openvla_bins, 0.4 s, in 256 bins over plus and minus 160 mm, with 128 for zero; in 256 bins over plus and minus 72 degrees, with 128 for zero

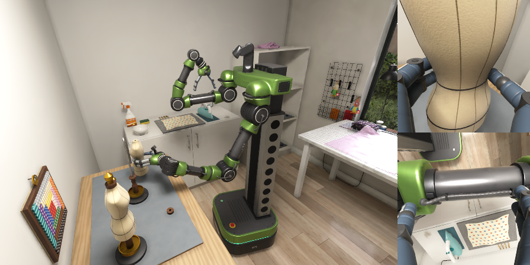R 43 -324 1401, 5 90 43, -98 14 -17, 126, tips 0 -75 146, 12 74 147, -12 74 147. L -339 146 1114, -95 1 30, 26 -43 86, 64, tips 0 40 145, 12 -41 146, -12 -40 146. Base. Camera 1599, -5 -90 -43

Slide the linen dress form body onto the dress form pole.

128 128 128 128 128 128 255 128 128 128 128 128 128 128 128 128 99 68 86 127 105 118 99 128 128 128 128 128 128 128 128 128 128 128 128
